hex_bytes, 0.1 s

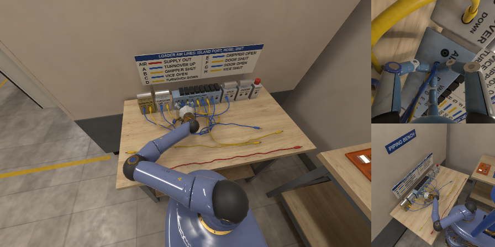R -14 654 663, -19 33 93, -1 -94 33, 18, tips 0 -18 132, 14 8 132, -14 8 132. Base. Head -12 52. Camera 711, 0 79 62, 100 0 0

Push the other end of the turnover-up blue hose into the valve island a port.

800800800800800800D1780080080080080080080D7FC7FB7FC800800800800
